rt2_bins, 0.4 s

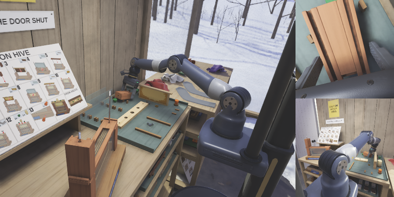R 731 -132 40, 9 32 -94, 96 -27 0, 90. Base. Camera 84 987 639, 36 -83 -43, -89 -44 9

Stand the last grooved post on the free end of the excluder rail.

0 128 128 128 128 129 128 159 128 128 128
